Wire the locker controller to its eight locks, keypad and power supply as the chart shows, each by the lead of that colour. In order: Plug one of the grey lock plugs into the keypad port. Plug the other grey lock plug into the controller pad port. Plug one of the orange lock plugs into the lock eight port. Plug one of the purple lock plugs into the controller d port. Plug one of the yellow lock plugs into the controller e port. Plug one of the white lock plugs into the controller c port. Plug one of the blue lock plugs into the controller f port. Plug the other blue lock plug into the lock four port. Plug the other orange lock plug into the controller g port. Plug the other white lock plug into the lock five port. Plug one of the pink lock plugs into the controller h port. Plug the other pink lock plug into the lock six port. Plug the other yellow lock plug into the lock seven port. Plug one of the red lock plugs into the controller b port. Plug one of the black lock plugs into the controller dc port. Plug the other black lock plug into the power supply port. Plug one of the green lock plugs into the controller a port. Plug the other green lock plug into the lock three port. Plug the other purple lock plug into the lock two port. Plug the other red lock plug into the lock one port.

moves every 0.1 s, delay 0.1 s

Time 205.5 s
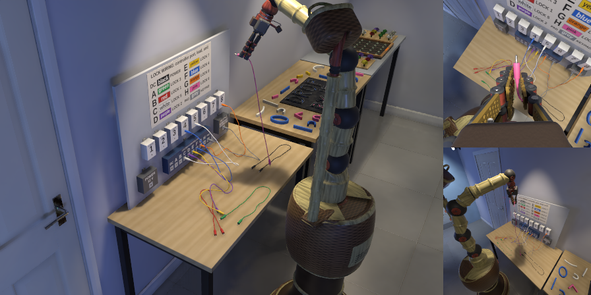C532 R535684740456590498496500600011e623659662

R540518539501505497500
R539517537500504497500
R526518524500503497500
R511520510
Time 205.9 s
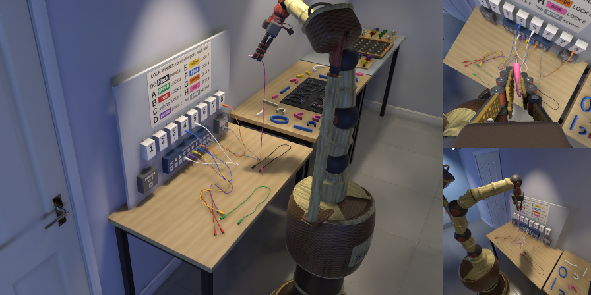C532 R549692754459591500502501600011e623659665

R501520500
R499519498501500500500
R500520499
R502522500
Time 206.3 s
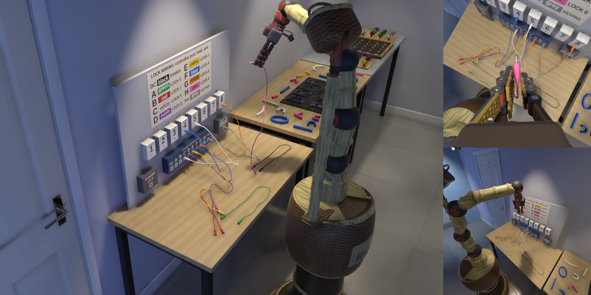C532 R549702754460591501502500600011e624659663

R502526500
R501531500
R496542503500502499500
R491553506500504498500
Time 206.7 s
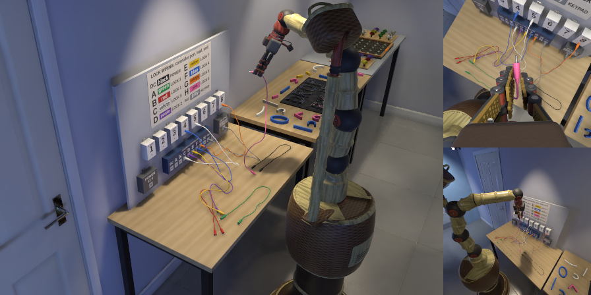C532 R549716755460592501503500600011e625660662

R485560510500506497500
R483561512500508496500
R480559513500510495500
R478558514500511495500
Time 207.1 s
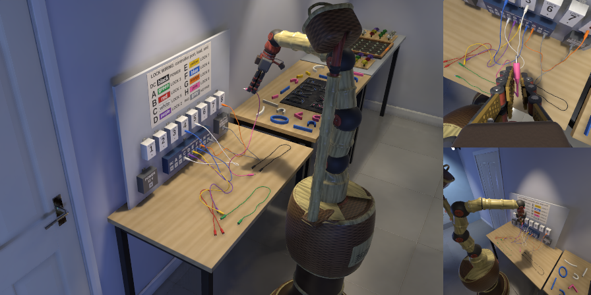C532 R541742760466594504514501599011e620662669

R477558515500512495500
R476558516499512495500
R475557517499511495500
R475558516499510495500
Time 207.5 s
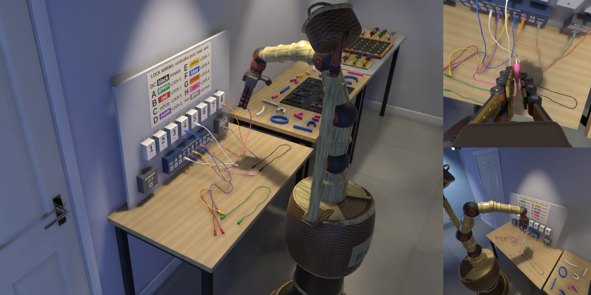C532 R531767767475597507530501595011e608667682

R476557516500509497500
R477557516500508498500
R476557516500507498500
R476558516500507498500
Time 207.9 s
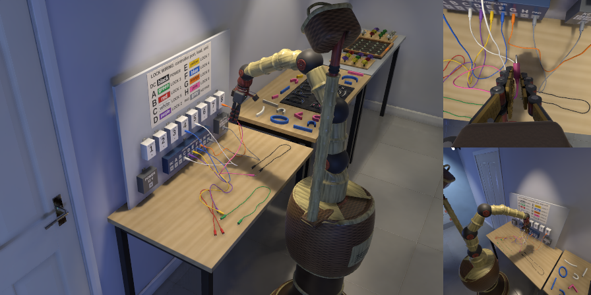C532 R520792774481598508541500591011e594677696

R476558517500507498500
R476557517500506499500
R476557516499505499500
R476556516500505499500
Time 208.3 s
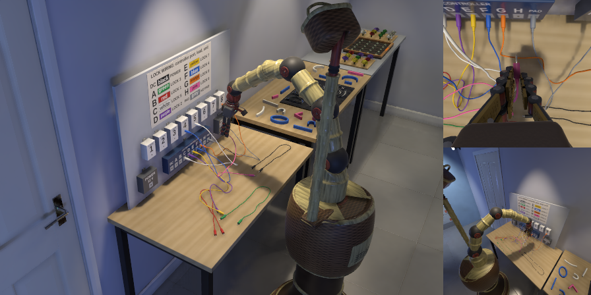C532 R510817781486599508548500588011e579691709

R475550517500504500500
R474540517
R475524516501501501500
R479510513
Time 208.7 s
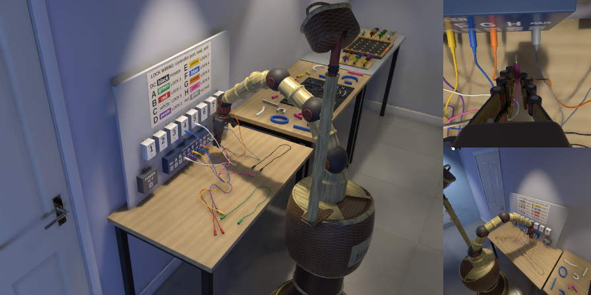C532 R499835788487599508552500586011e568707718

R487501509
R496499503
hold
hold
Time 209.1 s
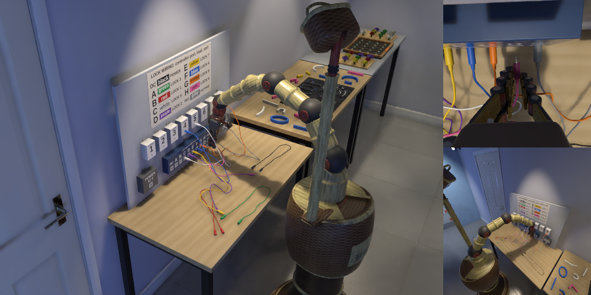C532 R495835790486599509552500586011e566709719

R501498500
hold
hold
R497498502
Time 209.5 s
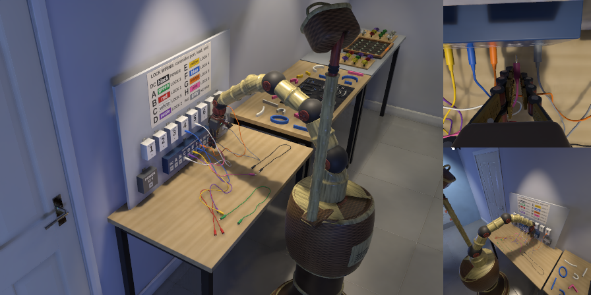C532 R495835790486599509552500586011e566710720

R492498504499500500500
R491498505
R493498505
R495496504
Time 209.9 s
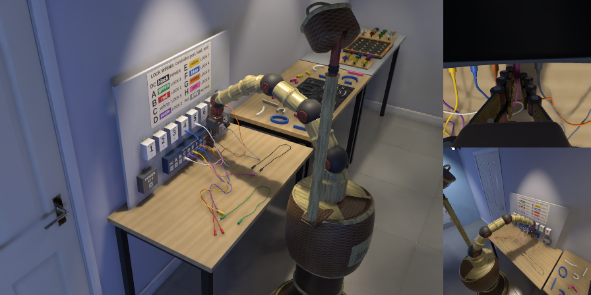C532 R491835792487599507552500586011e564713721

R495496504
R493496505
R491496506
R491495507
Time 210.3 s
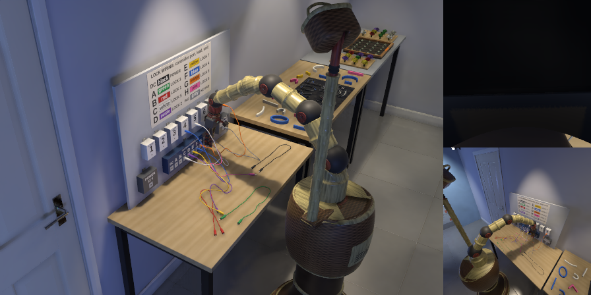C532 R490835793488599507552501585010e562715722

R490495507
R492495506
hold
R497495503
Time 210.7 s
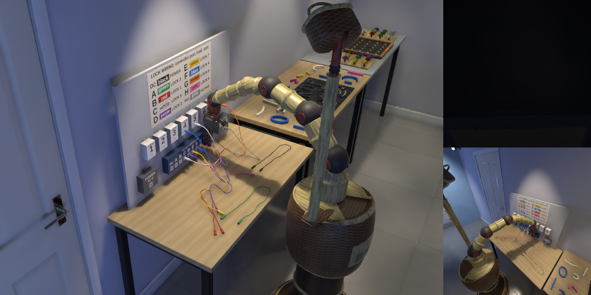C532 R488835794487599507552500585011e562716723

R500497501
R501497500500500500500
hold
hold
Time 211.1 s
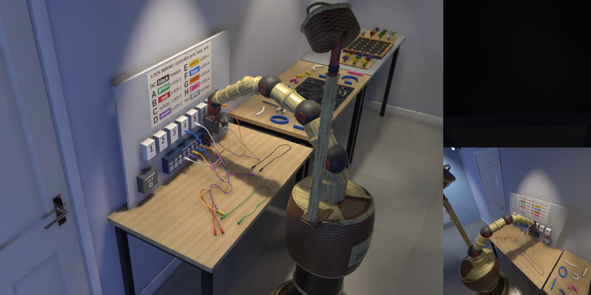C532 R488835794486599509552500585011e562715722

hold
hold
hold
hold
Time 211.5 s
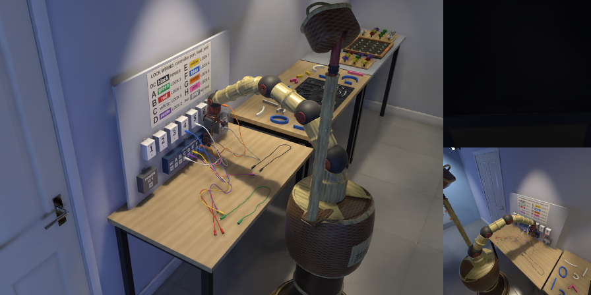C532 R488835794487599509552500585011e562715722

hold
hold
hold
R502497500
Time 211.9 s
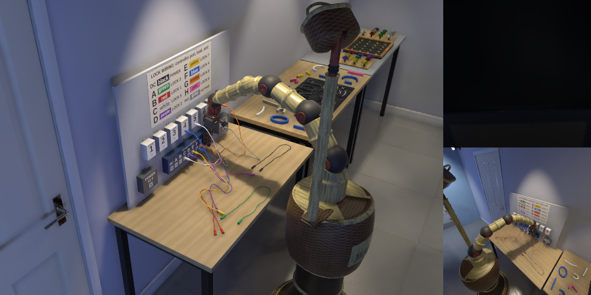C532 R488835794486599510552499585011e563714721

hold
hold
hold
hold
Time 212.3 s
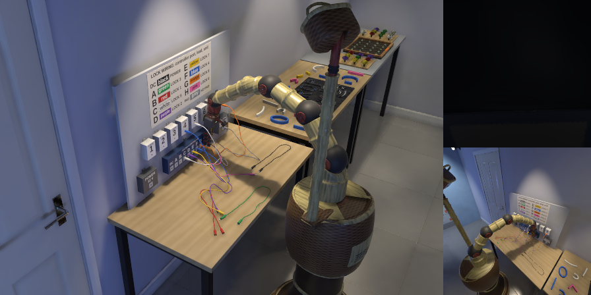C532 R488835794486599509552499585011e563714721

hold
hold
R502497500499500500514
hold
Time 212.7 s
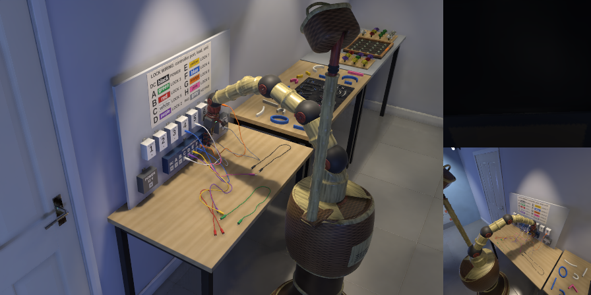C532 R488835794486599509552500585011e562715722

hold
hold
hold
hold
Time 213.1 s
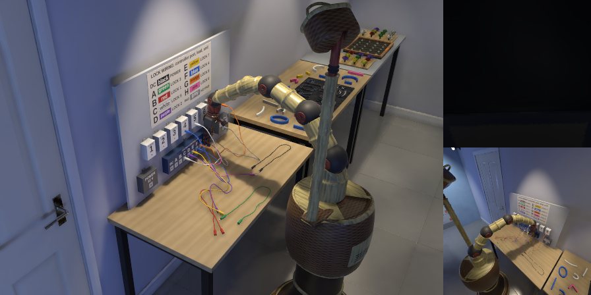C532 R488835794486599508552500585024e562715722

hold
hold
hold
R509490495
R520477488
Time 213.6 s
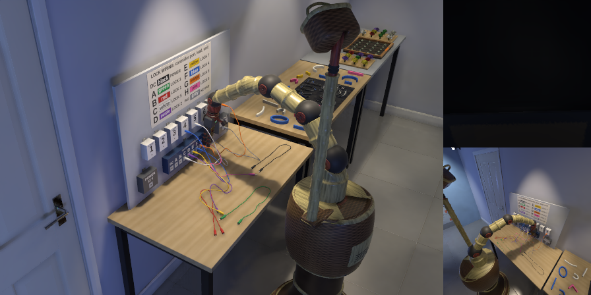C532 R489834793487599508552500585025e563714721

R533471480500505500500
R543476473500512499500
R541487473499521499500
R531494480498530499500
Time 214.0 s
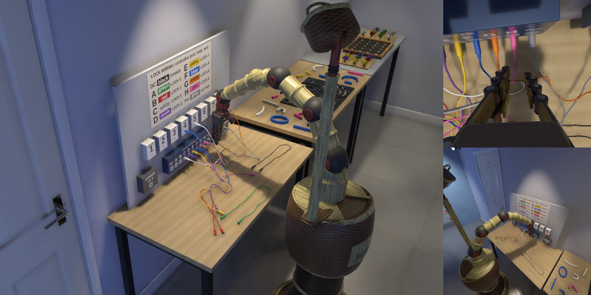C532 R504824784488599510565500576025e573698713

R523500484498535498500
R521501485498536498500
R521499484498536499500
R523497484499536499500
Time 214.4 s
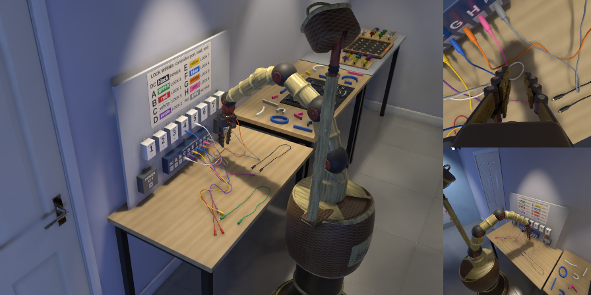C532 R514825776496599512596501527025e576693708

R523498484499535499500
R522498485498535500500
R521499485498536500500
R522500485498536500500
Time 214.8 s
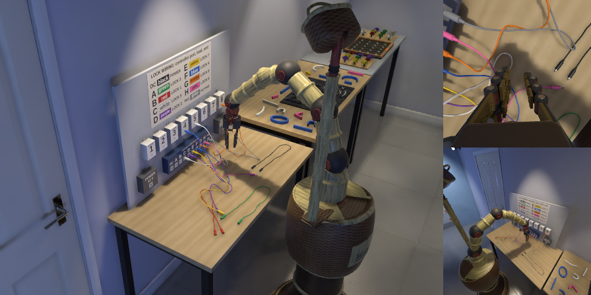C532 R522825771502599511598500482025e579690704

R521499484499536500500
R522498484499536500500
R522498484499536501500
R522499485498536501500
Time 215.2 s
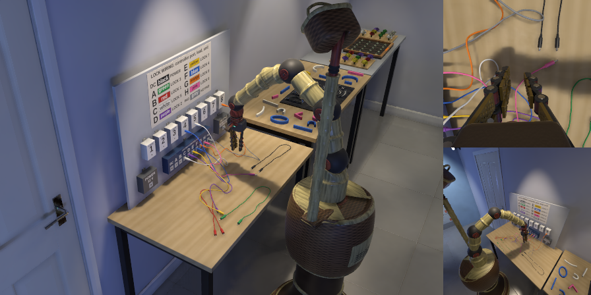C532 R531825763506600508572501430025e583687701

R521499485498535501500
R521498484499535501500
R521498484499535500500
R521498484499535500500
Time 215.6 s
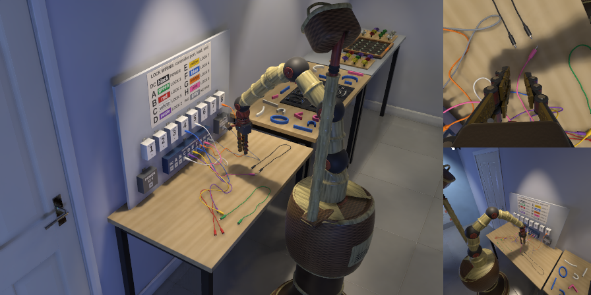C532 R540825757508600502528500404025e587684699

R519499486500532501500
R516499488500527501500
R511499493499517500500
R505499497499507500500
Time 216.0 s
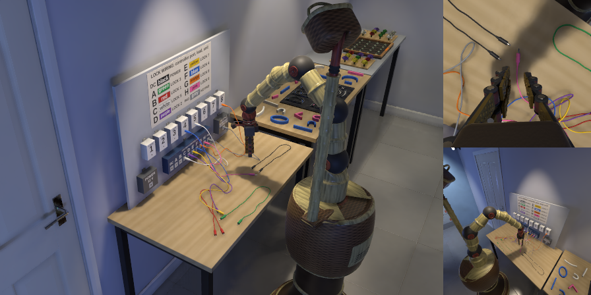C532 R545825753507600500496500400025e591682697

hold
Re496497504
hold
hold
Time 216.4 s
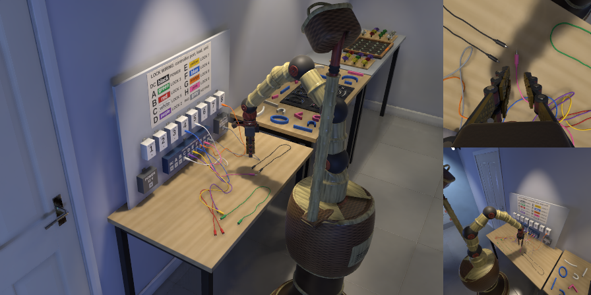C532 R545825753507600500495500400025e591682697

R502515500500501500500
R502533501500503500500
R502547501500504500500
R501549502501503500500
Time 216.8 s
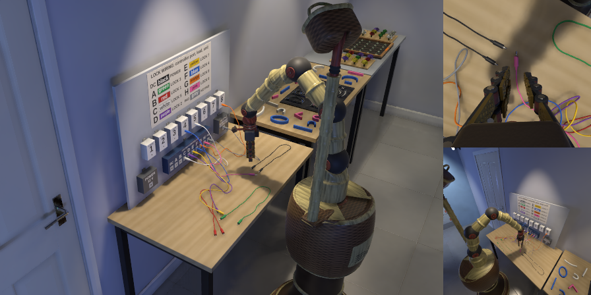C532 R545837753507600499492500400025e586688702

R502547500501502500500
R502542500
R502529500501501501500
R502516500
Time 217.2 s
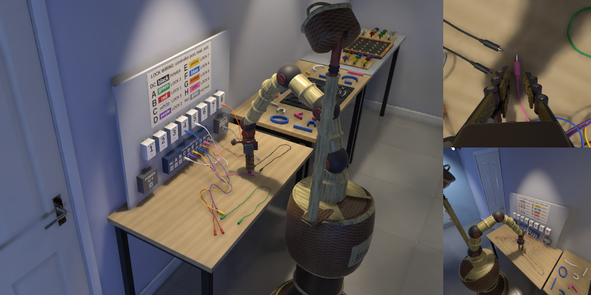C532 R545855753508600499490500401025e579698710

R501508500
R501505499
R501503499
hold
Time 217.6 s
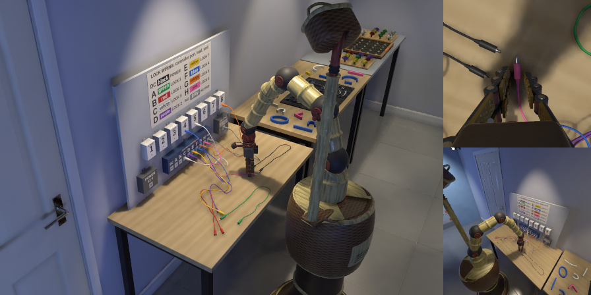C532 R545857753507600500489501401025e579700710

R501501500
hold
R501501500499500500475
hold
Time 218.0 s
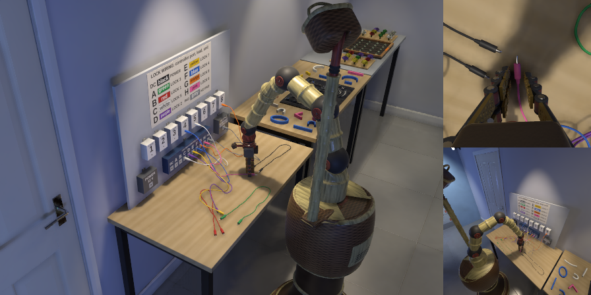C532 R545857753507600500489501401025e579700711

hold
hold
hold
hold
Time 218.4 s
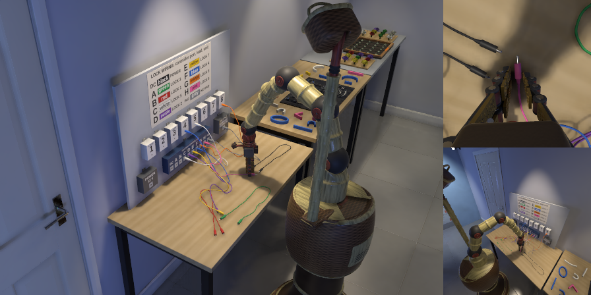C532 R545858754507600500489501401015e579700711

hold
hold
hold
hold
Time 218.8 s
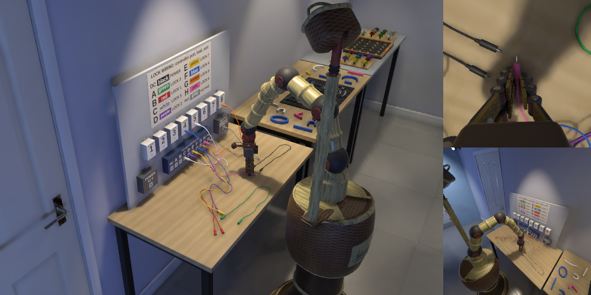C532 R545858753507600500489500401010e579700711

hold
hold
R497481500500496500500
R492462501500491500500
R487445505500484500500
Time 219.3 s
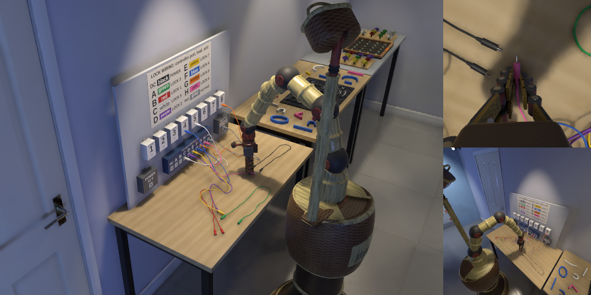C532 R543851754507600501495501400010e580696708

R488441507499478500500
R487437510499475500500
R487437511499474500500
R486440513500470500500
